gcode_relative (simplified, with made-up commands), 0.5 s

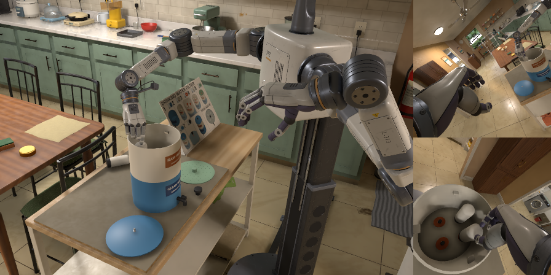R 568 -170 1103, 0 0 -100, -6 100 0, 12, tips 15 28 124, 15 65 125, 6 44 74, -10 40 66, -21 39 60. L 394 427 1434, 30 -28 -91, -66 63 -41, 50, tips 15 -14 125, 21 -79 125, 4 -79 125, -13 -80 121, -27 -82 110. Base. Camera 718 1021 1776, -29 -82 -49, -95 31 3

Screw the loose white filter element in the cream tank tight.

T1 G91 G1 X-0.1 Y0.0 Z0.5 A0.0 B-0.1 C56.5 S12.0
T2 G91 G1 X0.0 Y0.0 Z0.0 A0.0 B0.0 C0.0 S49.8
